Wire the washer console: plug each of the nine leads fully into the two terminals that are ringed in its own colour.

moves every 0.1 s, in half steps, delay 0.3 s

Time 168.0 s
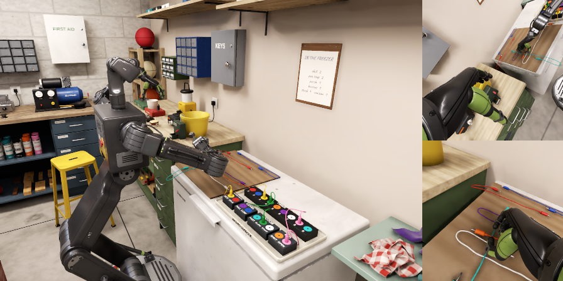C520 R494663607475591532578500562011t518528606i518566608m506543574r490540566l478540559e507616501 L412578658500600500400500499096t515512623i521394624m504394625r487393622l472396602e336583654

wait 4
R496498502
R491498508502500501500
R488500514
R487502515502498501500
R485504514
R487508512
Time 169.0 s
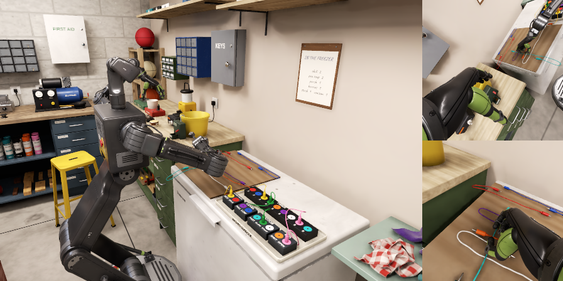C520 R493663608474591532578500562011t518528606i518566608m506543574r490540566l478540559e507616502 L412578658500600500400500499096t515512623i521394624m504394625r487393622l472396602e336583654

R493512505
R497512500
R501508498
R504502501
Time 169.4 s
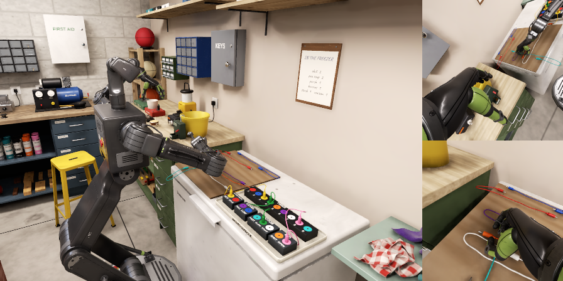C520 R490664612473591532578501563011t518528606i518566608m506543574r490540566l478540559e505618506 L412578659500600500400500499096t515512623i521394624m504394625r487393622l472396602e336583654

R504498501
R504498501
hold
R498500499
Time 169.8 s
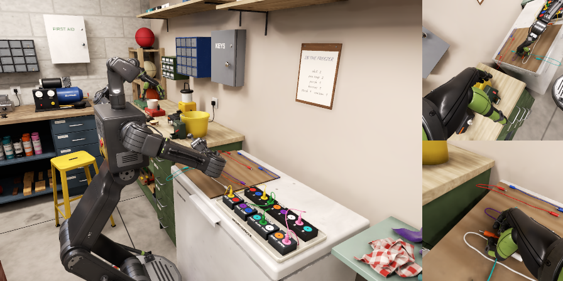C520 R490666612473591532578500563011t518528606i518566608m506543574r490540566l478540559e505619506 L412578658500600500400500499096t515512623i521394624m504394625r487393622l472396602e336583654

R498504499e500498503
R500508497
R500506497
R500506497
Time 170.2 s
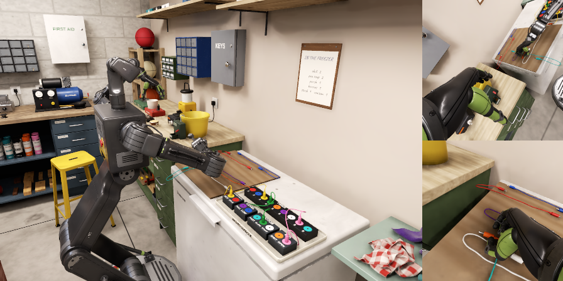C520 R491666613473591532578500563011t518528607i518566608m506543574r490540566l478540559e505619506 L412578659500600500400500499096t515512623i521394624m504394625r487393622l472396602e336583654

hold
hold
R498498496t499501501i500497500
R497494495t499504501i500495500
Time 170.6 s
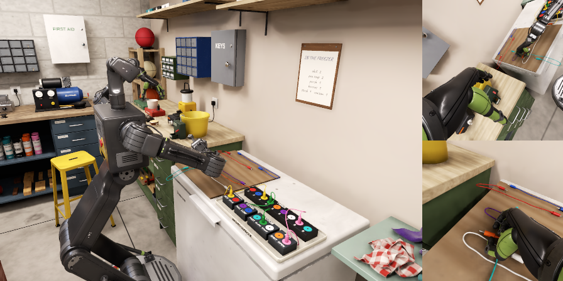C520 R491667613473591533578500563011t518528606i518566608m506543574r490540566l478540559e505619507 L412578658500600500400500499096t515512623i521394624m504394625r487393622l472396602e336583654

Ri500495500
R500496497503500500500t500503500i501495500
Rt500502500i501495500
Rt500502500i501494500
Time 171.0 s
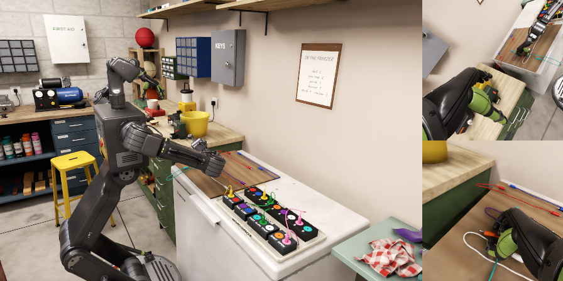C520 R490667613473591532578501563009t518530606i518564608m506543574r490540566l478540559e505619506 L412578659500600500400500499096t515512623i521394624m504394625r487393622l472396602e336583654

R498496499500500500500t500502500i500494500
Rt500503500i500494500
Rt500500499i500498499
Rt501503497i501496496m500501499r500500498l501500499
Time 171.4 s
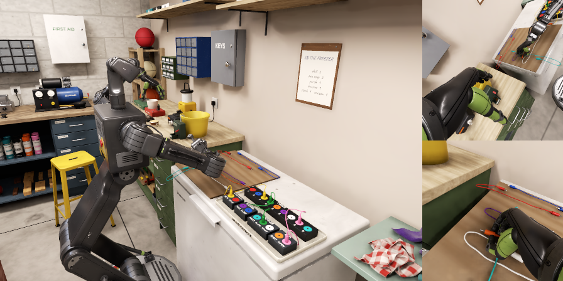C520 R491667613473591533578500563002t517533607i519558608m506543574r490540566l478540559e505619506 L412578658500600500400500499096t515512623i521394624m504394625r487393622l472396602e336583654

Rt501506496i502493495m500500497r500500497l501500497
R500484497t501507496
R500468497t500507497m500500497r500500497
R500452497t500504498i500495497m500500497r500500497l500500498
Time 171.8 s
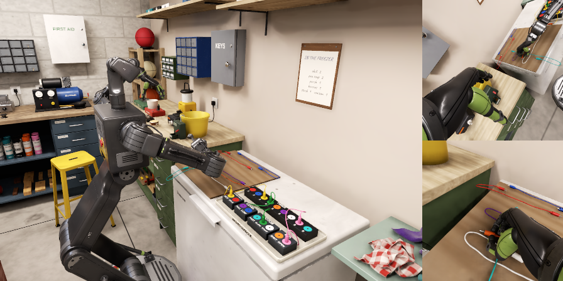C520 R490667613473591533578500563001t517533606i519556608m506543573r490540566l478540559e505619506 L412578659500600500400500499096t515512623i521394624m504394625r487393622l472396602e336583654

R500446497t500503499i500495498m501500497l500500498e512468505
R498450499m501500497r500500497l500500498
R498464499m500500497r500501498l500501498
R500480497m500501498
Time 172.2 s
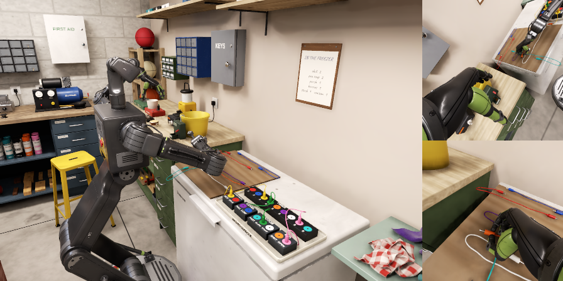C520 R490661613473591533578500563000t518534606i519556608m506543570r490540562l479540556e506616506 L412578659500600500400500499096t515512623i521394624m504394625r487393622l472396602e336583654

R500492497
R500496497m500501499r499501499
hold
hold
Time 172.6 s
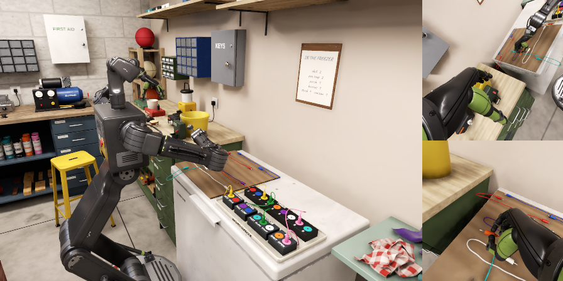C520 R490653613473591533578500563001t518534607i519555609m506544566r491541559l479541553e508612507 L412578659500600500400500499096t515512623i521394624m504394625r487393622l472396602e336582654

hold
R501476496
R502454491
R511436475501504498500
R518426458503506497500e516460469
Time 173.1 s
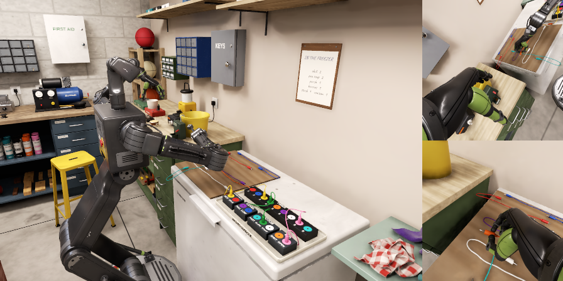C520 R490653612473591533578500563001t518534607i519555609m506545565r490541558l478541553e508612507 L412578659500600500400500499096t515512623i521394624m504394625r487393622l472396602e336582654

R523424446503508497500e518456455
R524428442503508497500t500504498i501495497r500501499l500500499e513462451
R525430440504510495500t500505497i501494496m500500499l500501499e509466450
R525430440504510495500t500506497i501493496m500500498r500501498l500501499e507466446
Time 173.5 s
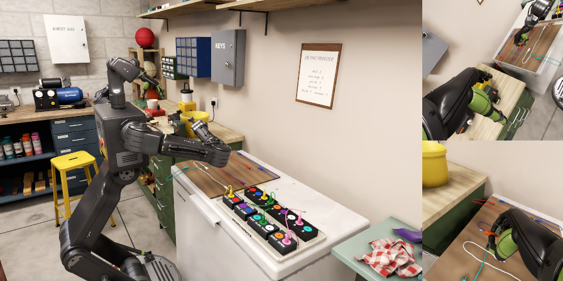C520 R493638606476591535580498560001t518534607i519555609m506545565r490541558l478541553e510605503 L412578659500600500400500499096t515512623i521394624m504394625r487393622l472396602e336582654

R527430441503510497500t500507497l500501499e505462449
R528430443504510495500t500507496i501492495
R530430444504510495500r500501499
R533430447502510494500t500504498i501495497
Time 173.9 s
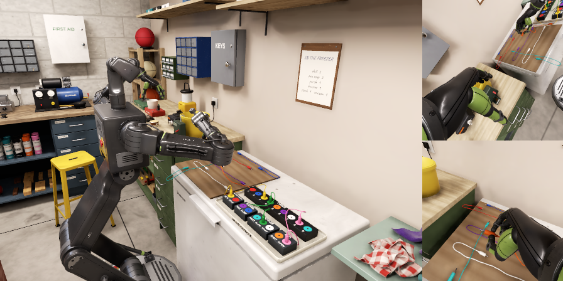C520 R499624594482590539584494554001t518534607i519555609m507545564r490542557l478542552e513597491 L412578658500600500400500499096t515512623i521394624m504394625r487393622l472396602e336582654

R534430448502510494500t500503498
R534430448503510497500m500500501r500499501l501499501
R534428448503510497500
R536428446502510494500m500500502e488466455
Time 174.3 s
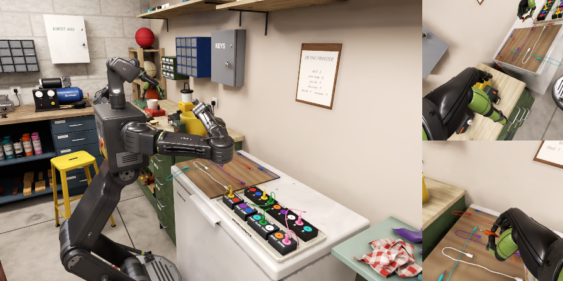C520 R507608582488590543588489547001t518534607i519555609m507545563r490543556l478542551e512590480 L412578658500600500400500499096t515512623i521394624m504394625r487393622l472396602e336583654

R536430446502510494500e487468457
R534430448502510494500e487474463
R538430450502510494500e488476468
R543430453502510494500
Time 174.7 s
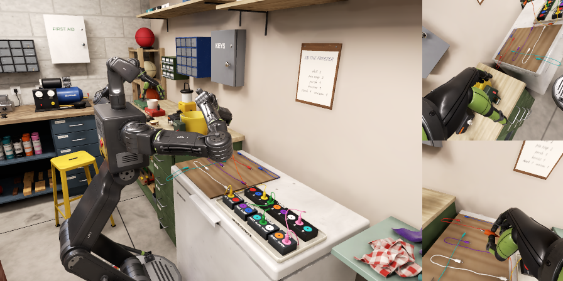C520 R515593571495589545590485540001t518534607i519555609m507544565r490542557l478541552e510583470 L412578659500600500400500499096t515512623i521394624m504394625r487393622l472396602e336583654

R554436462502510494500
R563442473502510494500
R573448483502510494500
R577454490502510494500
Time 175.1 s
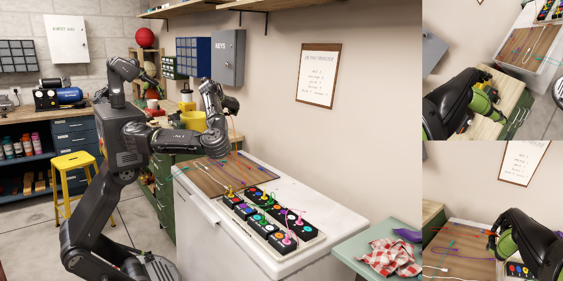C520 R524578561502588547592481533001t518534607i519555609m507544565r490542557l478541552e507578463 L412578658500600500400500499096t515512623i521394624m504394625r487393622l472396602e336582654

R580456493502512494500
R580458496502512494500r500500501
R580458496502510494500t499504498m500500499r500501500
R578456496502510491500t500505497i502493496r500501499l500500499e503476527
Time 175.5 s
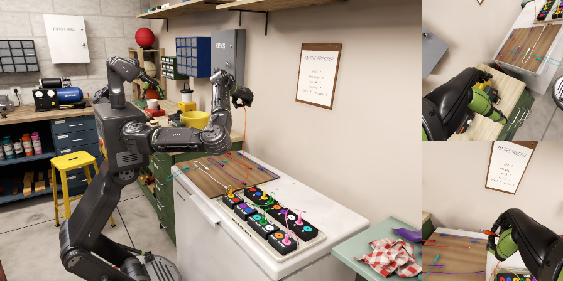C520 R541567558509587548594477525001t518534607i519555609m507544565r490542557l478541552e508575464 L412578658500600500400500499096t515512623i521394624m504394625r487393622l472396602e336582654

R578456499502512491500t500506497m500500498l500501499
R578458504501512493500t500507497i501492495
R573462510502510494500t500508496i501491494
R566468512502508494500r500500499
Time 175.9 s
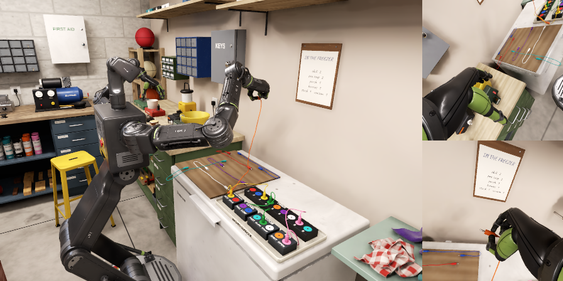C520 R559558558516586548594472518001t518534607i519555609m507544564r490543557l478541552e509571470 L412578658500600500400500499096t515512623i521394624m504394625r487393622l472396602e336582654

R556472511501508493500m500501500
R547474509501508493500
R536478507501506496500
R527482505503504497500t500506497i500493496
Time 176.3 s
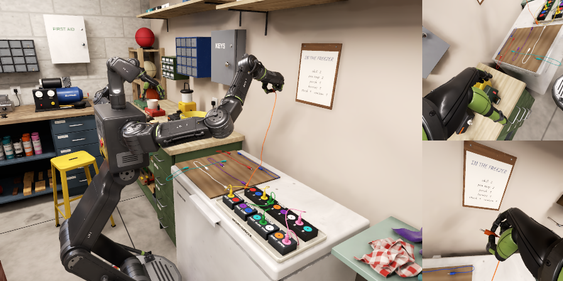C520 R575551561522585547594469511001t517534607i520555608m507544563r490543556l478542551e510566481 L412578659500600500400500499096t515512623i521394624m504394625r487393622l472396602e336583654

R519490503
R511494499500502497500t500503498i500496497
Rm500499501r500500501
R500496497l501499501
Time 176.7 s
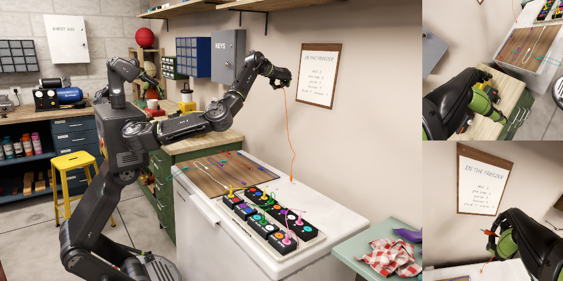C520 R583547563526584547594467508001t517534607i519555608m507545563r490543556l478542551e510562489 L412578658500600500400500499096t515512623i521394624m504394625r487393622l472396602e336583654

hold
hold
hold
hold
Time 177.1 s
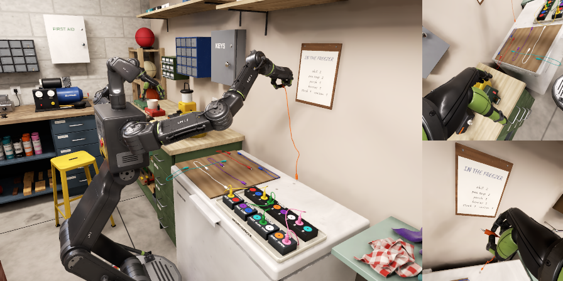C520 R584546563527584547594466507001t517534606i519556608m507544564r490543557l478541552e510562490 L412578658500600500400500499096t515512623i521394624m504394625r487393622l472396602e336583654

hold
R497500495
hold
hold
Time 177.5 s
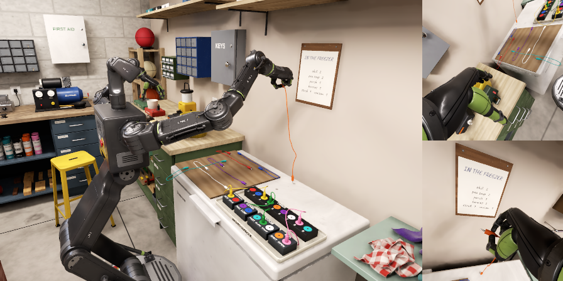C520 R584546563527584547594466507001t517534606i519556608m507544564r490543557l479541552e510561490 L412578658500600500400500499096t515512623i521394624m504394625r487393622l472396602e336583654

hold
hold
R500500494
R497516482494496500500
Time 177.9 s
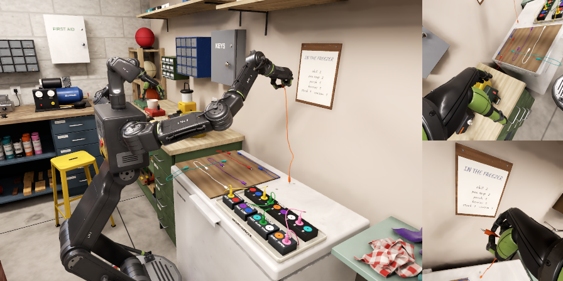C520 R583547563527584547594466507001t517534606i519556608m507544564r490543557l479541552e510562490 L412578658500600500400500499096t515512623i521394624m504394625r487393622l472396602e336583654

R498536466486490501500
R498556448480484501500
R495570435475482502500e500530439
R494578431472480502500i501495497m500500501r500499501
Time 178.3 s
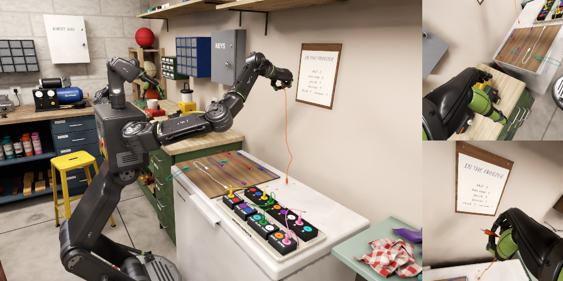C520 R583549561526586544594466510001t517534606i519556608m507544564r490543557l479541552e510563488 L412578659500600500400500499096t515512623i521394624m504394625r487393622l472396602e336583654

R495578432472480502500
R494580434473480501500
R494578434472480499500
R494578434471480496500
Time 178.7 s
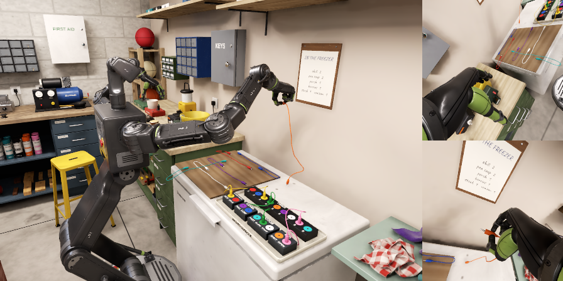C520 R582565547520593530591471529001t517534606i519556608m507544564r490542558l479541552e510569477 L412578658500600500400500499096t515512623i521394624m504394625r487393622l472396602e336582654

R491578434473480495500
R492578433471480494500
R492578433472480492500e475524444
R491578434474480493500e470520443
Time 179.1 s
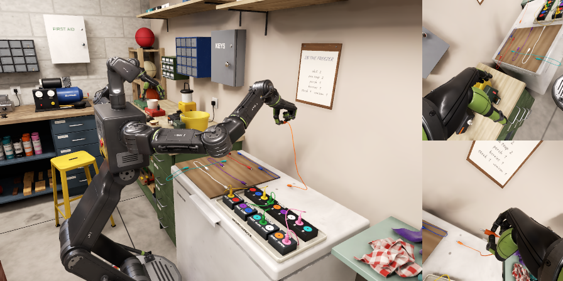C520 R581583532519597513585477548001t517534606i519556608m507544565r490542558l479541552e508577465 L412578658500600500400500499096t515512623i521394624m504394625r487393622l472396602e336582654

R491578434472480492500
R491580434474480491500
R491582434476480488500
R489580433476480485500
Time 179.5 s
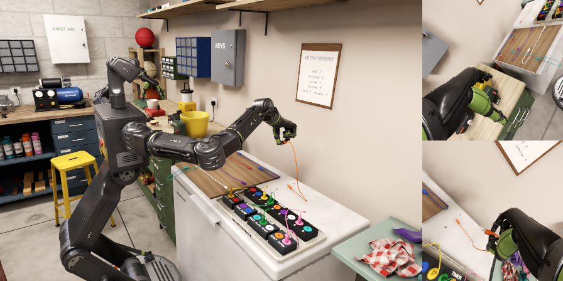C520 R580601517524597495575484564001t517534606i519556608m507544565r490542558l479541552e503583452 L412577658500600500400500499096t515512623i521394624m504394625r487393622l472396602e336582654

R489580433476480485500
R491582437476480485500
R492586442478480486500
R492584454482482487500
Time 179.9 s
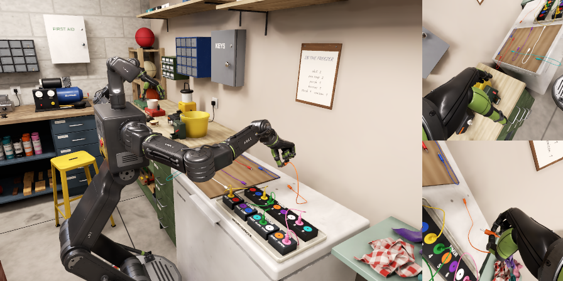C520 R579619502536592482563491577001t517534606i519556608m507544565r490542558l479541552e495587441 L412578658500600500400500499096t515512623i521394624m504394625r487393622l472396602e336582654

R493580465486486488500
R494566476
R496550483497498497500
R498532490
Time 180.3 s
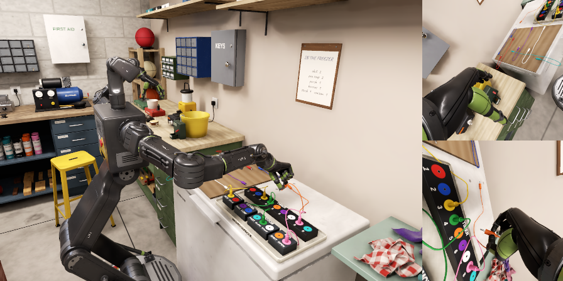C520 R578638491548584474551497586001t517534606i519556608m507544565r490542558l479541552e487589433 L412577658500600500400500499096t515512623i521394624m504394625r487393622l472396602e336582654

R498516496
hold
R499500502
hold
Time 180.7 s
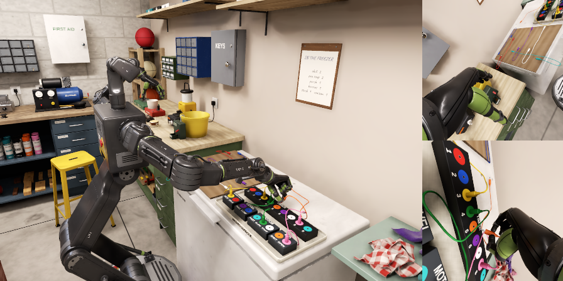C520 R578648487551582473549498587001t517534606i519556608m507544565r490542558l479541552e486591432 L412577658500600500400500499096t515512623i521394624m504394625r487393622l472396602e336582654

hold
hold
hold
hold
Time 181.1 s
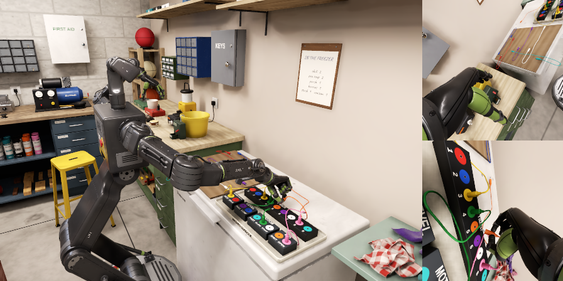C520 R578648487551582473549498587001t517534606i519556608m507544565r490542558l479541552e486591432 L412577658500600500400500499096t515512623i521394624m504394625r487393622l472396602e336582654

hold
R500498503
hold
Rt501503499
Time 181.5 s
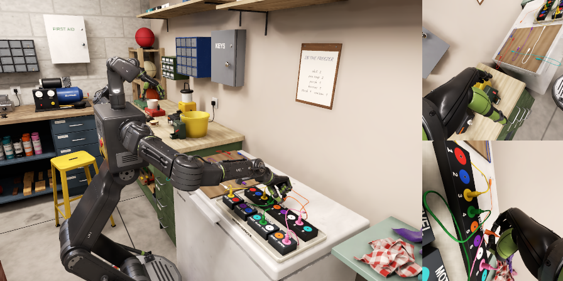C520 R578648487551582473549498587001t517534606i519556608m507544565r490542558l479541552e486591432 L412577658500600500400500499096t515512623i521394624m504394625r487393622l472396602e336582654

R498496499
hold
R498498499
R494502500
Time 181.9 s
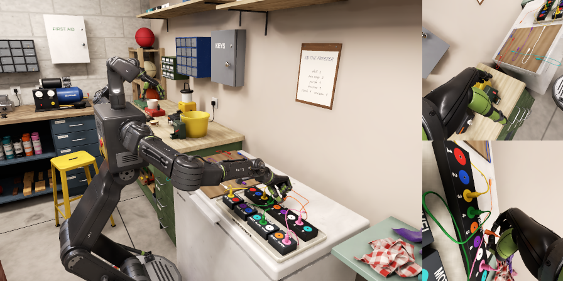C520 R578648488551582473549498587001t518534606i519556608m507544565r490542558l479541552e486591432 L412578658500600500400500499096t515512623i521394624m504394625r487393622l472396602e336582654

R486506501
R485510503
R490510502
R497510500
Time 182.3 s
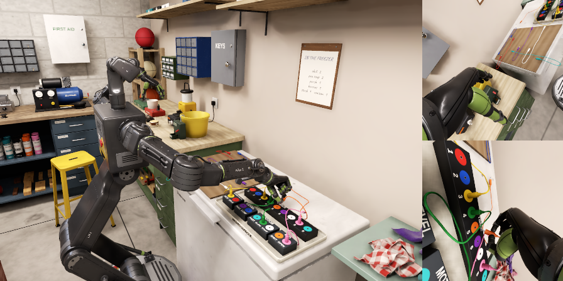C520 R577649488551582473549498587001t518534607i519555608m507544565r490542558l479541552e486591432 L412578658500600500400500499096t515512623i521394624m504394625r487393622l472396602e336582654

R504510501
R509508502
R509508502
R503506503
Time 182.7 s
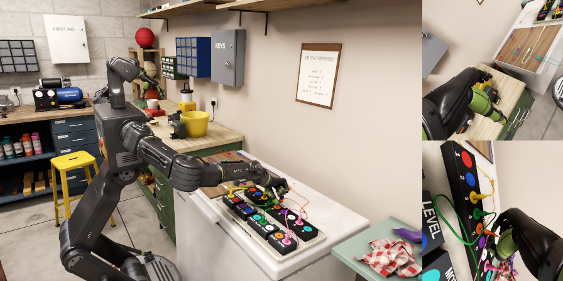C520 R575651488551582473549498587001t518534607i519555608m507544565r490542558l479541552e485591432 L412577658500600500400500499096t515512623i521394624m504394625r487393622l472396602e336582654

R496500502
R492498503
R488496505t501504498
R483498507t501505498i501494497m500500499r499501499
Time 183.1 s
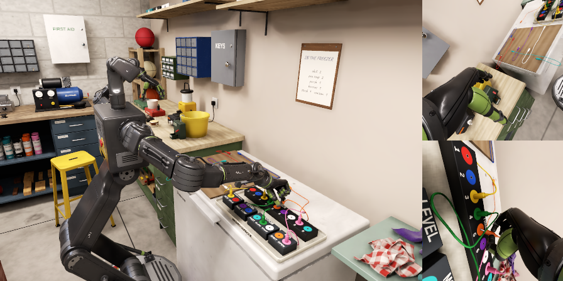C520 R577653489551582473549498587001t518534607i519555608m507544565r490542558l479541552e487592433 L412577658500600500400500499096t515512623i521394624m504394625r487393622l472396602e336582654

R482500506t501506497i501493496l500501499
R485500505t501507497m500501498r500501498
R489502504t501507496i501492495
R493502502t501508496i501491495
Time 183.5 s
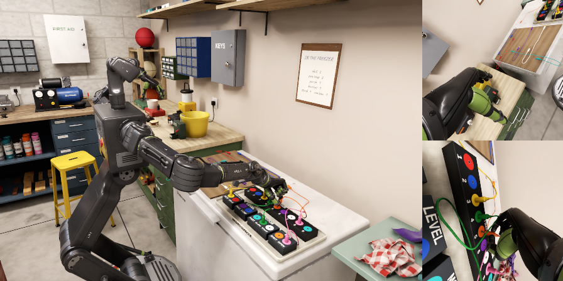C520 R574652490551582473549498587001t518534607i519556608m507544564r490542558l479541552e486592432 L412578658500600500400500499096t515512623i521394624m504394625r487393622l472396602e336582654

hold
hold
hold
hold
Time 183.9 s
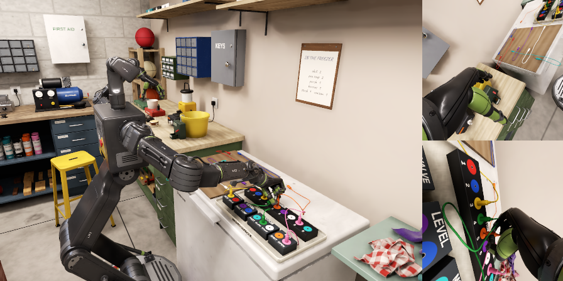C520 R573652491551582473549498587002t518534607i518556608m507545563r490543556l478542551e485591432 L412578658500600500400500499096t515512623i521394624m504394625r487393622l472396602e336582654

R497500500t501509495i502490494
R497502500t502512494i503488492
R497504500i503487492
R498506499t502511494i503488492
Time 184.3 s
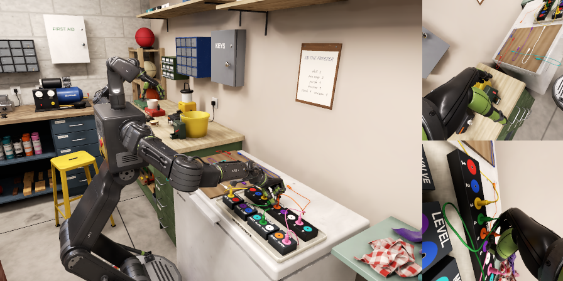C520 R572652491551582473549498587002t518534607i518556608m507545563r490543556l478542551e485591432 L412578658500600500400500499096t515512623i521394624m504394625r487393622l472396602e336582654

R500508500t501511495i503489494
R500510500t501512494i503488493
R498508499t501513493i501486492
hold
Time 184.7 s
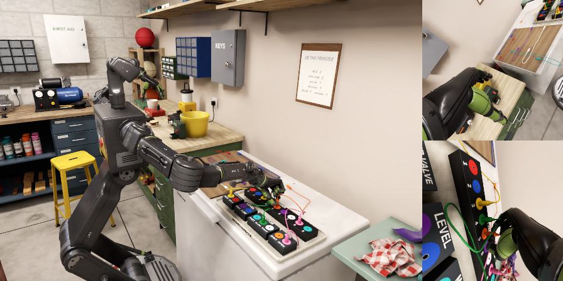C520 R572653491551582473549498587002t518534607i519556608m507545563r490543556l478542551e485591432 L412578658500600500400500499096t515512623i521394624m504394625r487393622l472396602e336582654

Rt503514492i503486491
hold
hold
hold
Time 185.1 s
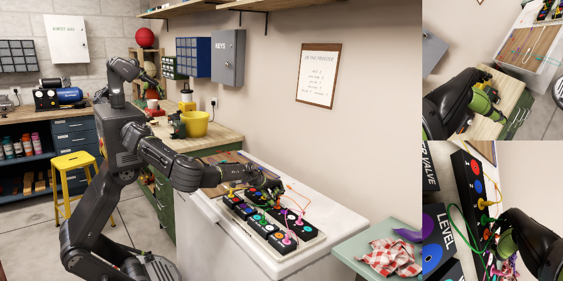C520 R572654491551582473549498587002t517534607i518556609m507545563r490543556l478542551e485592432 L412578658500600500400500499096t515512623i521394624m504394625r487393622l472396602e336582654

Rt501509496i502491495
Rt500502499i500498499
R498500499t500498500i500502500
Rt500496500i499504500
